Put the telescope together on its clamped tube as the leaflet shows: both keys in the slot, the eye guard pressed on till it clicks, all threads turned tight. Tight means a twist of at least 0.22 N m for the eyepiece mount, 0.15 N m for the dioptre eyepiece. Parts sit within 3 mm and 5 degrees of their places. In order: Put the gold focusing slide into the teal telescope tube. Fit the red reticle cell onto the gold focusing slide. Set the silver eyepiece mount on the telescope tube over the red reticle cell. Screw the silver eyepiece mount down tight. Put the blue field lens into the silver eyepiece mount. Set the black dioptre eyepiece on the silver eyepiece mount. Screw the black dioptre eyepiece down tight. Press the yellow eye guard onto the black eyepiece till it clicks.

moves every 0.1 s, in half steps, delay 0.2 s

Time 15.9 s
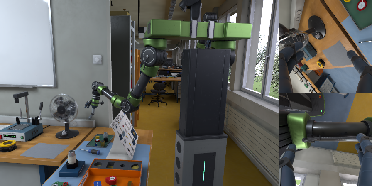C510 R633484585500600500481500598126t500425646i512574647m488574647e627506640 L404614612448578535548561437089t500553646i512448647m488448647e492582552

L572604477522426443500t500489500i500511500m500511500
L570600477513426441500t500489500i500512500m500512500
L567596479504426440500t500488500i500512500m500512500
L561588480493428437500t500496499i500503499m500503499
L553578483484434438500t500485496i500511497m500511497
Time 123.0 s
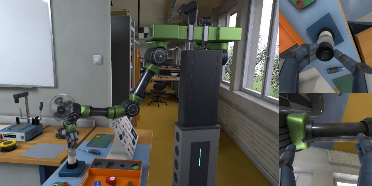C510 R638484620500600500481500598126t500425645i512574647m488574647e632506674 L397634520501600499438502579028t500524644i512478646m488478646e486578540

L502496499504606501500
hold
hold
hold
hold
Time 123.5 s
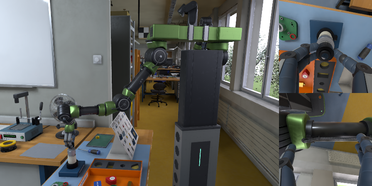C510 R638484620500600500481500598126t500425645i512574647m488574647e632506674 L398634520499600500507500600028t500524644i512478646m488478646e476571536

hold
Lt500493498i500506498m500505498
L502496499500494500500t500501500i500501500m500501500
L501496497500456500500t500502500i500499500m500499500
L499498498500412500500t500502500i500498500m500498500
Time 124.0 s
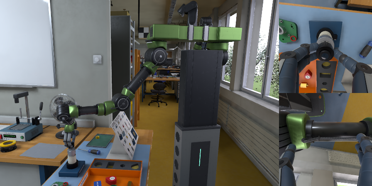C510 R638484620500600500481500598126t500425645i512574647m488574647e632506674 L398634520500600500511500599029t500524644i512478646m488478646e475570536

L501498497500376500500t500502500i500498500m500498500
L504498499502358499500t500501500i500498500
L504496501503352501500
L502498499501350502500i500497500m500498500
L502498499501350502500
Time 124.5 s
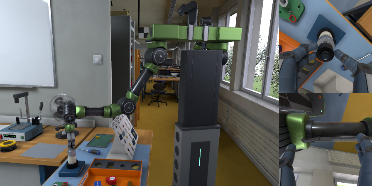C510 R638485620500600500481500598126t500425645i512574647m488574647e632506674 L397634520501600499438501578035t500527644i512475646m488475646e487579541

L500498500499358504500t500498501i500503500m500503500
L499496498499398504500t500497501
L500496500499450504500t500497501i500504500
L501498497499522503500t500498500
L502500499498582501500t500490497i500508498m500508498
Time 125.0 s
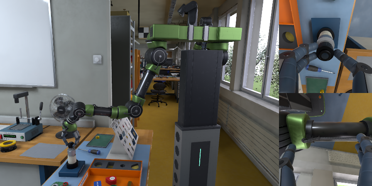C510 R638485620500600500481500598126t500425645i512574647m488574647e632506674 L397634520501600501400501509033t500526645i512476646m488476646e495584547

L502500499500622500500t500483493i500514496m500513496
L502498499501642502500t500483494m500513496
L502498499503648501500i500513496
L501496497503650501500t500485495i500512496
L501496497503650501500t500486496m500511497
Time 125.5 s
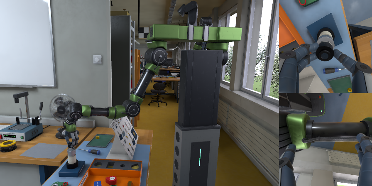C510 R638484620500600500481500598126t500425645i512574647m488574647e632506674 L397634520501600499424502564028t500523644i512478646m488478646e491582543

L502496499504644501500t500490497i500509498m500508498
L502496499504606501500t500496499i500503499m500503499
L502496499504554499500t500501500i500499500m500499500
L500496500502480499500t500502500i500498500m500498500
L499496498500420500500t500503500i500497500m500497500
